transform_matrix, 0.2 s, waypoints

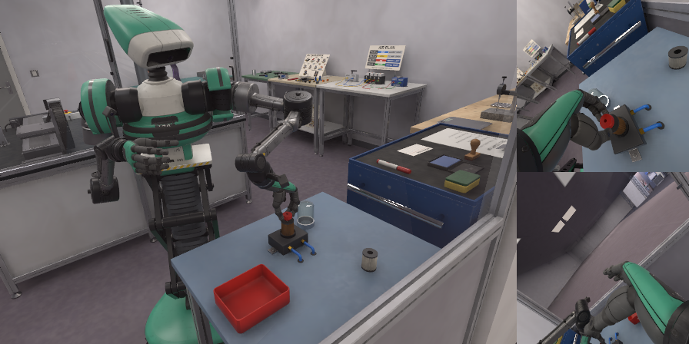R 420 36 353, 16 99 -4, 98 -15 8, 96, tips 15 -12 123, 21 106 124, 4 106 125, -13 107 122, -28 104 102. L 424 330 105, 0 -1 -100, 48 -88 1, 20, tips 15 -29 124, 23 -67 125, 6 -62 124, -10 -42 56, -22 -42 51. Base. Camera 1204 127 611, -90 15 -41, 20 98 -7
right matrix: -0.078 0.985 0.157 0.420 0.052 -0.153 0.987 0.036 0.996 0.085 -0.039 0.353; gripper: 0.096; thumb: 0.015 -0.012 0.123; index: 0.021 0.106 0.124; middle: 0.004 0.106 0.125; ring: -0.013 0.107 0.122; little: -0.028 0.104 0.102
left matrix: 0.876 0.483 0.003 0.424 0.483 -0.876 -0.008 0.330 -0.001 0.008 -1.000 0.105; gripper: 0.020; thumb: 0.015 -0.029 0.124; index: 0.023 -0.067 0.125; middle: 0.006 -0.062 0.124; ring: -0.010 -0.042 0.056; little: -0.022 -0.042 0.051
base: 0.000 0.000 0.000

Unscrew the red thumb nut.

right matrix: -0.079 0.984 0.157 0.420 0.050 -0.154 0.987 0.036 0.996 0.086 -0.038 0.353
left matrix: 0.849 0.528 0.003 0.424 0.528 -0.849 -0.008 0.330 -0.001 0.008 -1.000 0.105; gripper: 0.007; thumb: 0.015 -0.030 0.124; index: 0.023 -0.066 0.125; middle: 0.006 -0.061 0.124; ring: -0.010 -0.041 0.057; little: -0.021 -0.041 0.051
